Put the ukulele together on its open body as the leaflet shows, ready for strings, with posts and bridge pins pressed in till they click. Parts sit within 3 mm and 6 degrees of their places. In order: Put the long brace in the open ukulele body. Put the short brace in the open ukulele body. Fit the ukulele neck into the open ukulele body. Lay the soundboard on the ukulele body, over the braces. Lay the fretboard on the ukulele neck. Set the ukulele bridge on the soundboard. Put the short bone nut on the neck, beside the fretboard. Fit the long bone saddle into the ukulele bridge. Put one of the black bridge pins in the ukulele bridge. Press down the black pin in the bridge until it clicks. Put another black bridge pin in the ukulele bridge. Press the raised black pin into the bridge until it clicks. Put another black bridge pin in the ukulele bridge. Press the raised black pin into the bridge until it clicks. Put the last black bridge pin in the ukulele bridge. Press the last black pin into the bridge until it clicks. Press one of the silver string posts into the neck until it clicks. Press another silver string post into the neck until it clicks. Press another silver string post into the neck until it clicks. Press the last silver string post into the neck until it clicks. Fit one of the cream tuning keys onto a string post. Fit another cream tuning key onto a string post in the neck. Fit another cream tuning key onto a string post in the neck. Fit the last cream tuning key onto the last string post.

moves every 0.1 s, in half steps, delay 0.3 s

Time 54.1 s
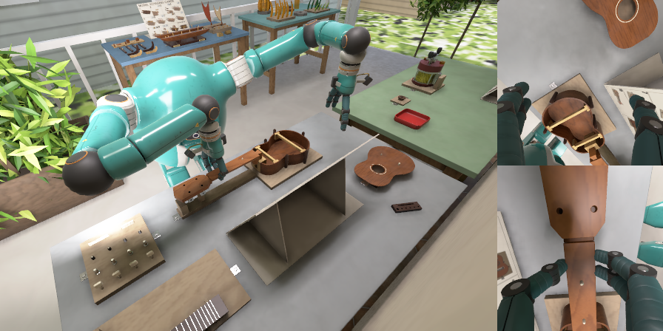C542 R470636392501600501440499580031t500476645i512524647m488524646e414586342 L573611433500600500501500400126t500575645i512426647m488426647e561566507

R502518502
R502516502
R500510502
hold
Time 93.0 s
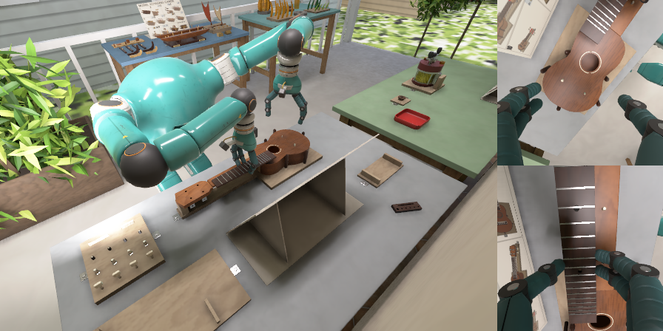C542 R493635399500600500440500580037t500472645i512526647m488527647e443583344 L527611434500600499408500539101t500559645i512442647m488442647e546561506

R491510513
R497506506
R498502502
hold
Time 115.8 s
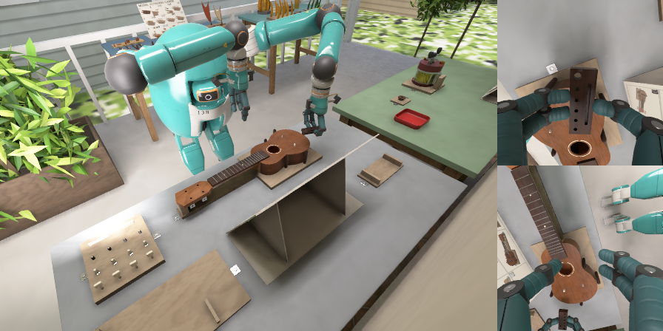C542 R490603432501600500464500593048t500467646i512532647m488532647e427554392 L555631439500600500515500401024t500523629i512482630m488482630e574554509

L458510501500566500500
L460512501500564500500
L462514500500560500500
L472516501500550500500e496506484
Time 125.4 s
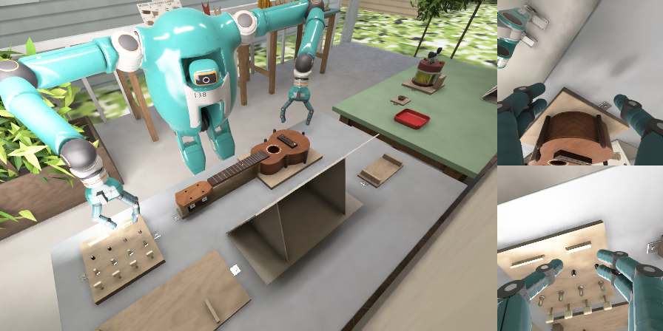C542 R402648356514598484591494541044t500469646i512530646m488530646e341562410 L547645480491596472595500468090t500554645i512447647m488447647e570555561

R500506498
R500510502
hold
hold
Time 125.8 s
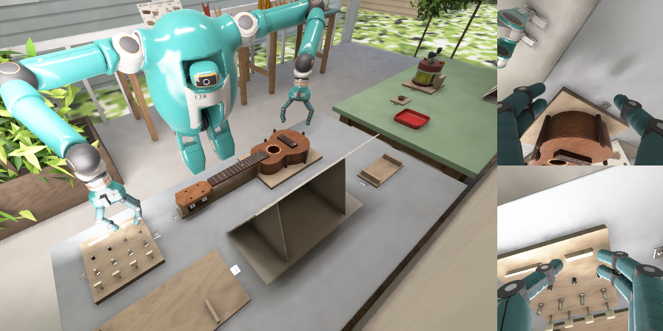C542 R402651356514597483591494541044t500469646i512530646m488530646e342563409 L547645480491596472595500468090t500554645i512447647m488447647e570555560

hold
R500502498t500504500i500496500m500496500
Rt500505500m500495500
Rt500505500i500496500
Rt500505500i500496500m500495500
Rt500505500i500496500m500495500
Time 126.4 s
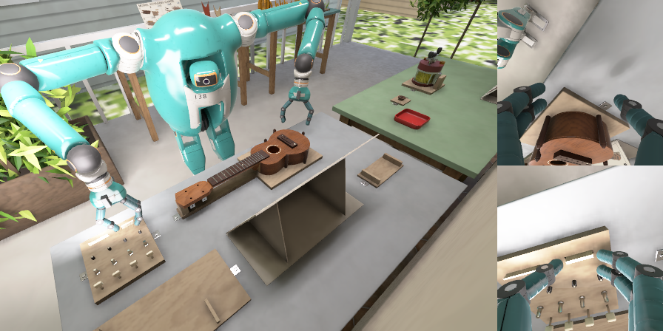C542 R402652356514598483591494541043t500469646i512529646m488529646e342563409 L547645480491596472595500468090t500554645i512447647m488447647e570555560

Rt500505500i500496500m500495500
Rt500500499i500501500m500495500
Rm500495500
Rm500495500
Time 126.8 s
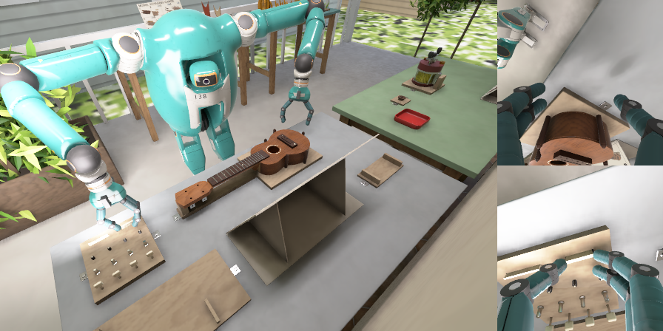C542 R402652356514598483591494541033t500474646i512525646m488523646e342563409 L547645480491596472595500468090t500554645i512447647m488447647e570555560

Rm500495500
Rt500499501m500495500
Rm500495500
Rm500495500
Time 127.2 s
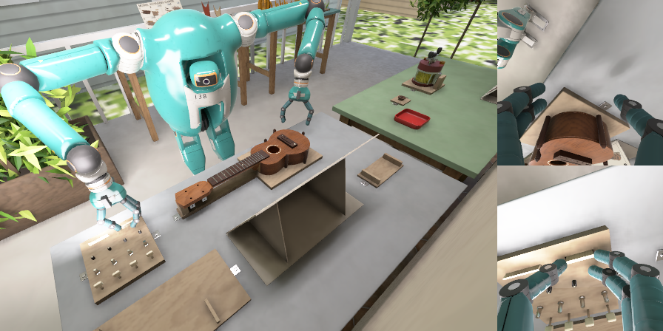C542 R402652356514598483591494541031t500474645i512526646m488517646e342563409 L547645480491596472595500468090t500554645i512447647m488447647e570555560

Rt500499500m500495500
Rm500495500
Rm500495500
Rt500500501m500499500
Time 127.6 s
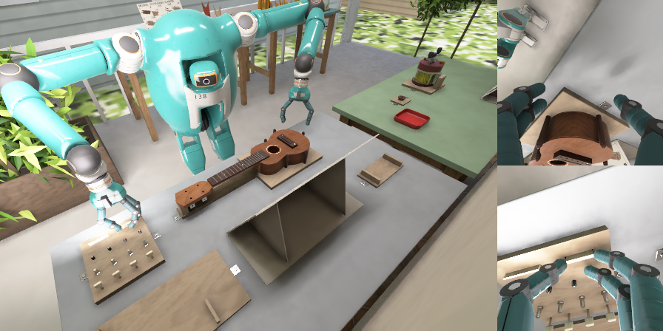C542 R402652356514598483591494541028t500474645i512526646m488512647e342563409 L547645480491596472595500468090t500554645i512447647m488447647e570555560

Rt500504500i500497500m500498499
hold
Rt500504499i500496499
Rt500504499i500496499m500498499
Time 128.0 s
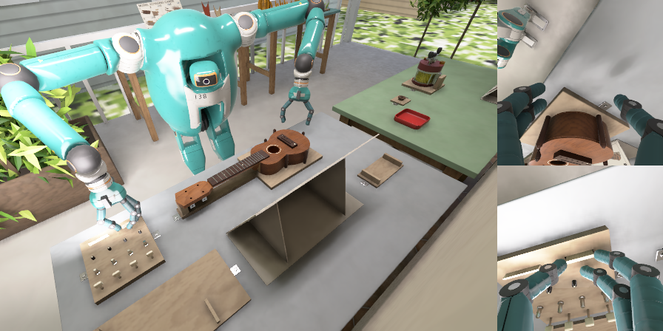C542 R402652356514598483591494541025t500474645i512526646m488507647e342563409 L547645480491596472595500468090t500554645i512447647m488447647e570555560

Rt500504499i500495499
hold
R500498500
R502486502
R504472502500504498500t500503499i500496499
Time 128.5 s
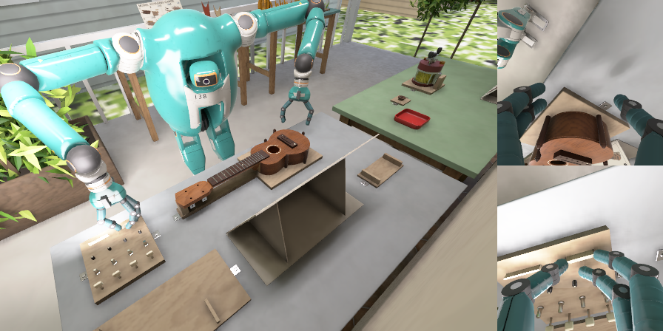C542 R402652356514598483591494541022t500476645i512525647m488505645e342563409 L547645480491596472595500468090t500554645i512447647m488447647e570555560

R517456506502514500500
R532446514504528502500
R555444526506544501500
R577448537508558501500
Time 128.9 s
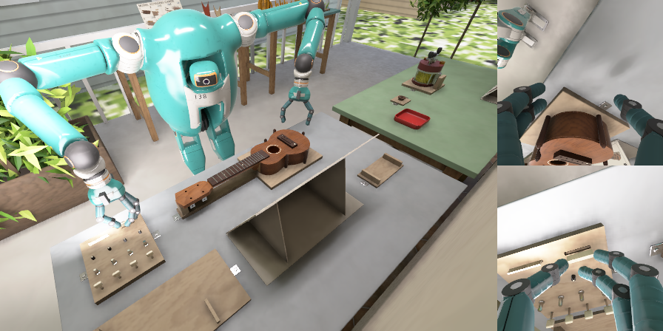C542 R402648356514598483592493538022t500476645i512525647m488504645e341562410 L547645480491596472595500468090t500554645i512447647m488447647e570555560

R590454544506566503500
R596460545504568504500e569514456
R600468549504570504500e583516452
R604472550502570504500e597518455
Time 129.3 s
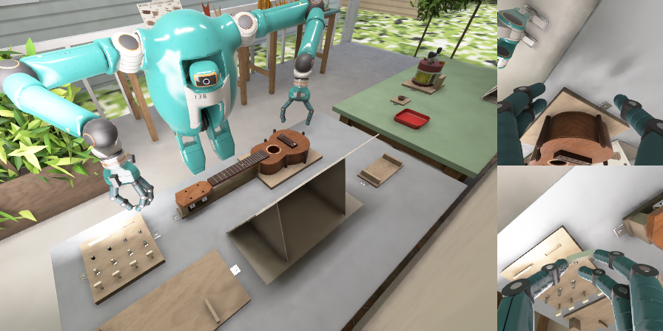C542 R416636363507598484600493503022t500476645i512525647m488504645e345560407 L547645480491596472595500468090t500554645i512447647m488447647e570555560

R602480551500568502500e606522460
R600482547498568502500i500495499e609518467
R590498546498568504500
R581502539494564503500
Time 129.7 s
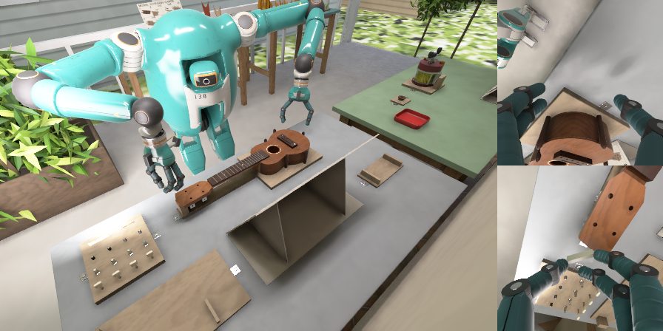C542 R438629374497599485588495452022t500476645i512525647m488504645e363564397 L547645480491596472595500468090t500554645i512447647m488447647e570555560

R562514531494554503500
R545524523496542502500
R528528513496526500500
R515528506i500496499
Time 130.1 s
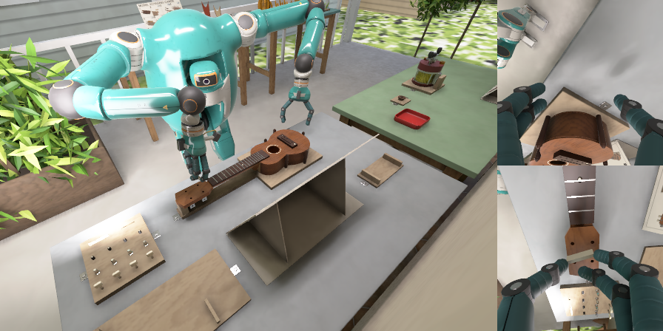C542 R456628383488598486555495417022t500476645i512525647m488504645e387568391 L547645480491596472595500468090t500554645i512447647m488447647e570555560

R504518504
hold
R500500500
R500500500500502500500
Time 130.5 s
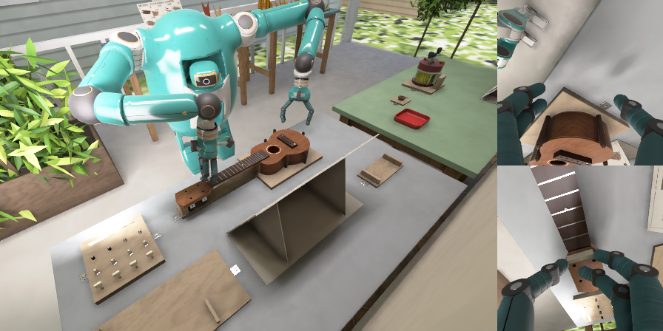C542 R462634386485598486541494409022t500476645i512525647m488504645e396573391 L547645480491596472595500468090t500554645i512447647m488447647e570555560

hold
hold
R500508500500500498500
R500516500500502498500
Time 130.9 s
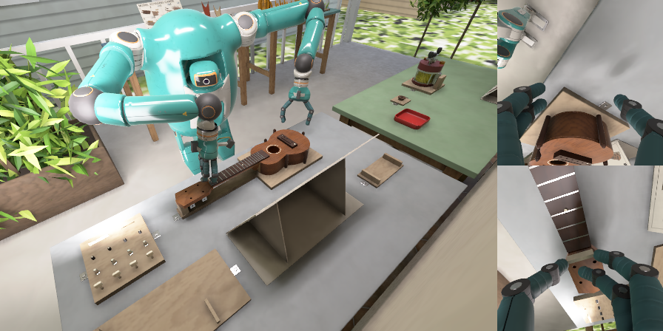C542 R462634386485598486541494409022t500476645i512525647m488504645e396573391 L547645480491596472595500468090t500554645i512447647m488447647e570555560

R498512500
R500504500
R500504500
R500508500
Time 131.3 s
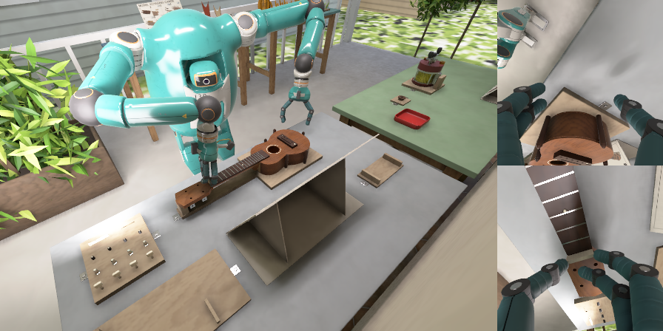C542 R462637386485598487540493408022t500476645i512525647m488504645e396574392 L547645480491596472595500468090t500554645i512447647m488447647e570555560

R500510500
R500510500
hold
hold
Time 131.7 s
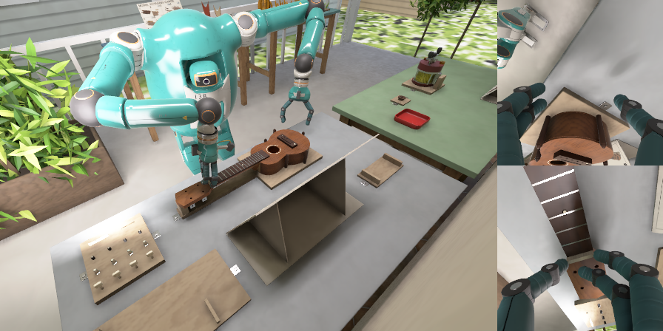C542 R462638386485598486540493408022t500476645i512525647m488504645e396575392 L547645480491596472595500468090t500554645i512447647m488447647e570555560

hold
Rt500501500i500498499
Rt500499500i500499500
Rt500498500i500501500m500502500
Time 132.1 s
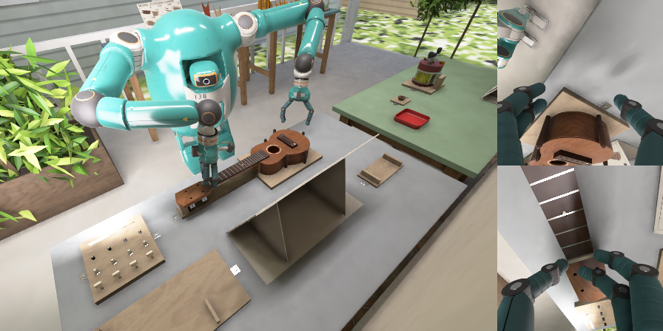C542 R462639386485598486540493408022t500476645i512525647m488504645e396576392 L547645480491596472595500468090t500554645i512447647m488447647e570555560

Rt500497500i500503500m500503500
Rt500496500i500504500m500505500
Rt500493500i500507500m500513501
Rt500496500i500504500m500521501
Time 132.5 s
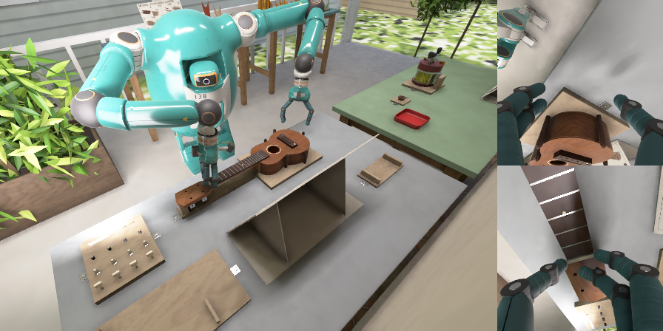C542 R462639386485598486540493408024t500474645i512526647m488505645e396576392 L547645480491596472595500468090t500554645i512447647m488447647e570555560

Rt500499500i500501500
Ri500497500m500512501
hold
Ri500498500
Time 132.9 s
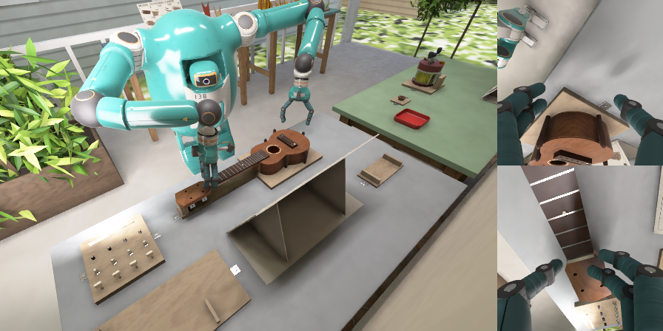C542 R462639386485598486540493408040t500469645i512532647m488520646e396576392 L547645480491596472595500468090t500554645i512447647m488447647e570555560

hold
Rm500501500
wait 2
R500490500
R500482500
R500480500
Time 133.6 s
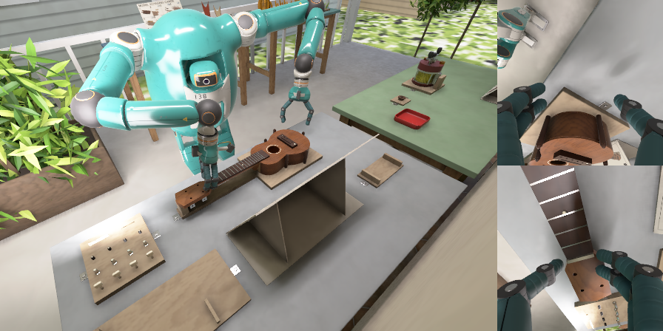C542 R462639386485598486540493408042t500469645i512529647m488529647e396576392 L547645480491596472595500468090t500554645i512447647m488447647e570555560

R500484500
hold
hold
hold
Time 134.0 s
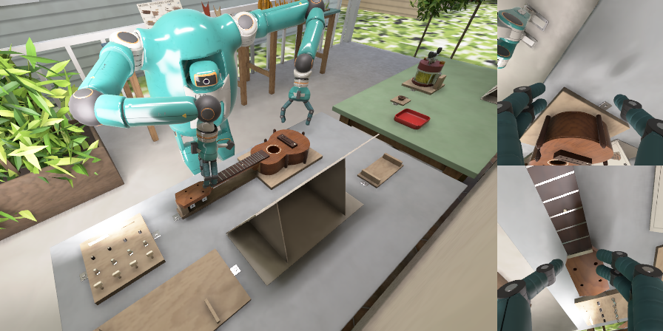C542 R462635386485598486540493408043t500469645i512529647m488529647e396574392 L547645480491596472595500468090t500554645i512447647m488447647e570555560

Rt500498501i500502501m500502501
Rt500487504i500513503m500513503
Rt500472504i500524503m500524503
Rt500466501i500537500m500537500
Rt500471497i500533497m500533497
Rt500483496m500522496
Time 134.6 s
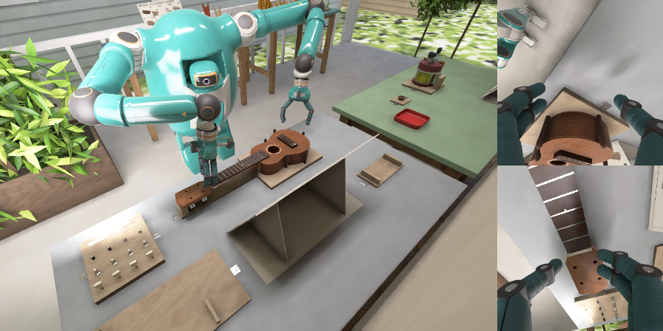C542 R462635386485598486540493408050t500466647i512533648m488532648e396574391 L547645480491596472595500468090t500554645i512447647m488447647e570555560

Rt500488496
hold
Rt500497499
hold
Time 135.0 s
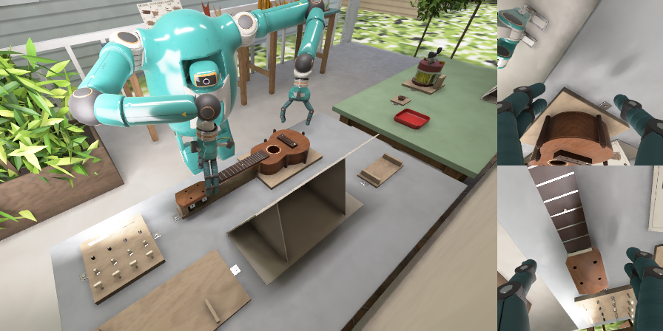C542 R462635386485598486540493408124t500430647i512571648m488571648e396574391 L547645480491596472595500468090t500554645i512447647m488447647e570555560

R496490496t500510501i500492500m500492500
R485474492t500513500i500488500m500488500
R463466480504496498500t500512500i500489500m500489500
R433472463506492495500t500508499i500490499m500490499e424470503
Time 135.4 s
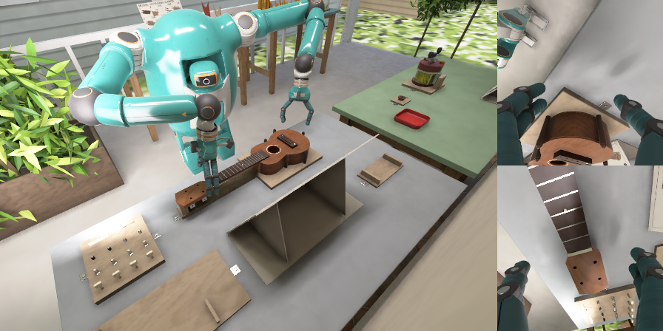C542 R462635386485598486540493408126t500424645i512574647m488574647e396574391 L547645480491596472595500468090t500554645i512447647m488447647e570555560

R408484450507492495500t500506500i500490500m500489500
R395498444507492495500t500505500i500490500m500489500
R391510442507490495500t500506500i500489500m500488500
R391514442506490495500t500507500i500489498m500489497
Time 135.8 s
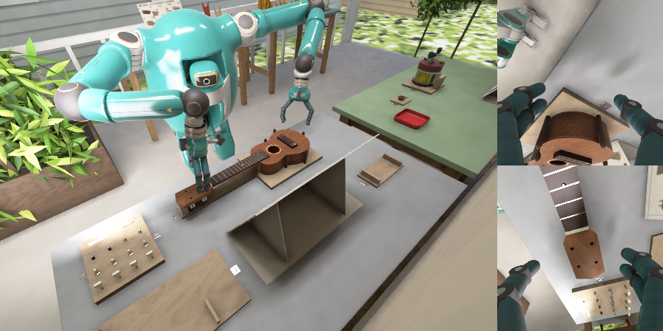C542 R453629382487598488542494410104t500438646i512560647m488560647e386569391 L547645480491596472595500468090t500554645i512447647m488447647e570555561

R391518442506492495500t500508499i500489493m500489492
R393522442506492495500t500508499i500488487m500487485
R393526442504492496500t500509497i500488486m500488487e441484531
R393530444504492496500t500509494i500489491m500489492e453486528
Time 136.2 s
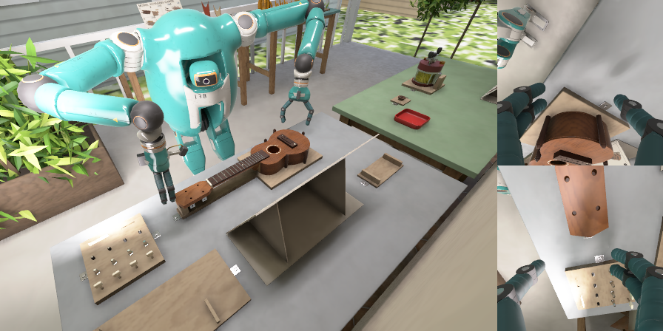C542 R430630369492599492549497413083t500446646i512547647m488546646e364566397 L547645480491596472595500468090t500554645i512447647m488447647e570555560

R395534444506492495500t500509491i500490496m500490497e464496522
R399540445506492495500t500513487i500490499m500489499
R414546454504492496500t500511490i500487499m500488500
R433550463502492496500t500508494i500492500m500495500
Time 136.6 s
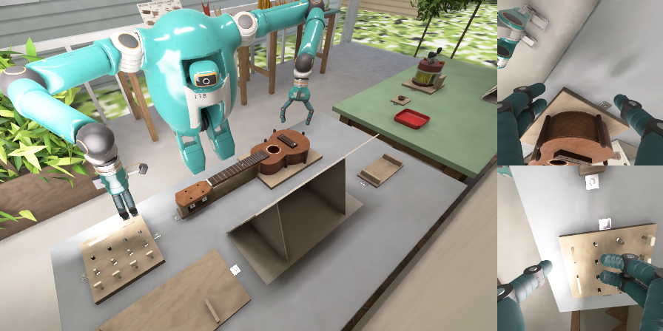C542 R406635356496600496554499416056t500457643i512531632m488530631e350563403 L547645480491596472595500468090t500554645i512447647m488447647e570555561

R455546477502494498500t500505498i500494500m500495500
R477536489t500505500i500496500m500497500
R491524495t500506500
R498510498500500500500t500508500m500498500
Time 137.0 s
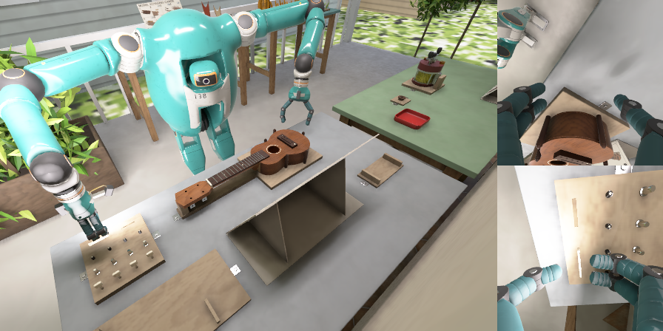C542 R387645346500600500559500419030t500471630i512518631m488518631e347566406 L547645480491596472595500468090t500554645i512447647m488447647e570555560

hold
Rt500506500
Rt500502500
R500506500t500501499i500499499m500498499
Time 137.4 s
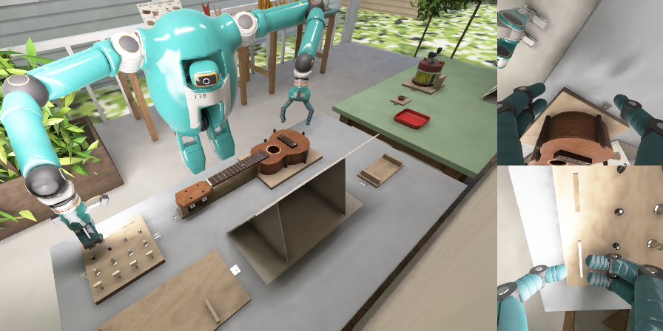C542 R384651344500600500560500420020t500477630i512514631m488515631e348569405 L547645480491596472595500468090t500554645i512447647m488447647e570555560

R502516500498498500500i500500499m500499500
R502522500t500502500i500501500m500501500
R502520500m500501500
R500516500
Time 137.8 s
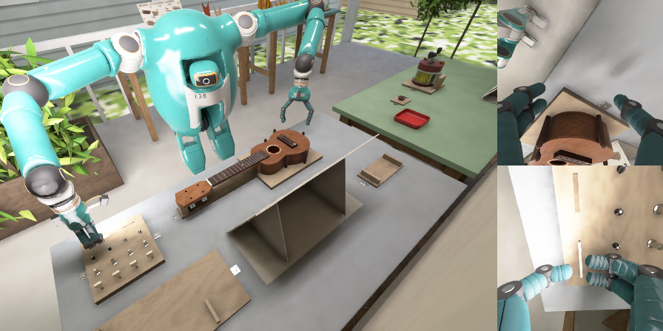C542 R384651344500600500560500420015t500482629i512514631m488514631e348569405 L547645480491596472595500468090t500554645i512447647m488447647e570555560

R500514500
R500510500
hold
hold
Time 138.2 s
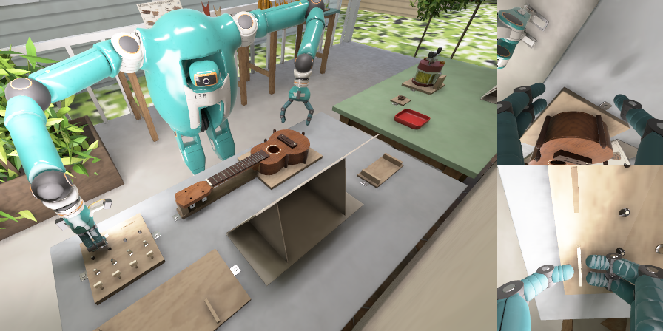C542 R384656344500600500560500420014t500484629i512515630m488514631e348572405 L547645480491596472595500468090t500554645i512447647m488447647e570555560

Rt500504500i500496500m500496500
Rt500505500i500495500m500495500
Ri500495500m500495500
Rt500504500i500495500m500495500
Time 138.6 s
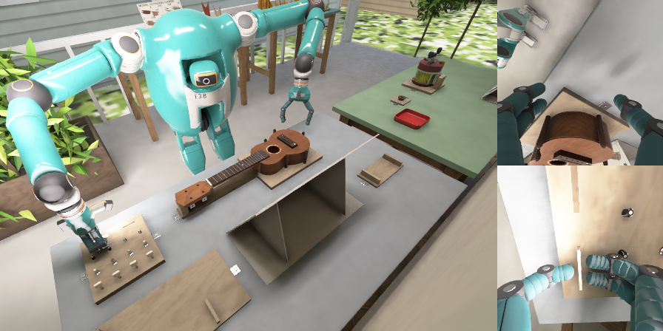C542 R385657344500600499560499420013t500484629i512515631m488514630e348572405 L547645480491596472595500468090t500554645i512447647m488447647e570555560

Rt500503500i500495500m500495500
Rt500504500i500495500m500495500
Rt500500499i500500499m500500499
Rt500501498i500499498m500499498
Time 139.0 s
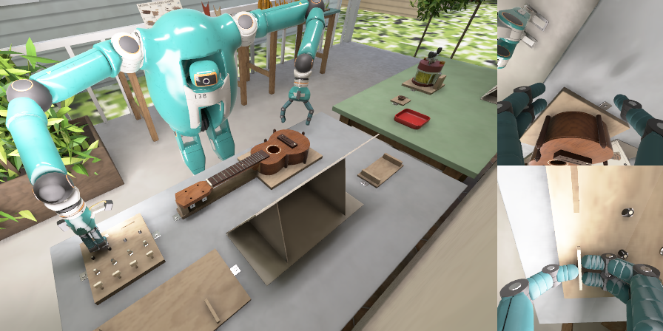C542 R385657344500600499560500420002t500490629i512509631m488508631e348572405 L547645480491596472595500468090t500554645i512447647m488447647e570555560

Rt500502497
Rt500503498i500497499m500497499
hold
hold
